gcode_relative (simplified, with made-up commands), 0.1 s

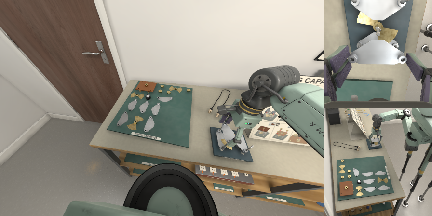R 500 -223 97, 0 0 -100, -100 2 0, 96. Base. Camera 234 12 495, 67 10 -74, 15 -99 0

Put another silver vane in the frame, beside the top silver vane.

G91 G1 X0.0 Y-0.1 Z-10.4 A0.0 B0.0 C0.0 S87.5
